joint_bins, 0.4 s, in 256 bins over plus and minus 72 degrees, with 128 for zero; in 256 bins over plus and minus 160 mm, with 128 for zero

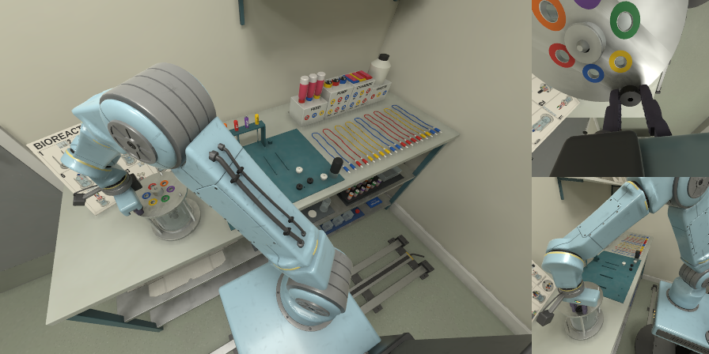R joints -40 33 0 96 -16 59 103, 463 344 191, 0 0 -100, -98 -21 0, 24. Torso joints 528. Base. Camera 9 151 710, 56 -28 -78, -45 -90 0

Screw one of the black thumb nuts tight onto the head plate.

121 128 116 129 136 128 165 0 128 128 128 128
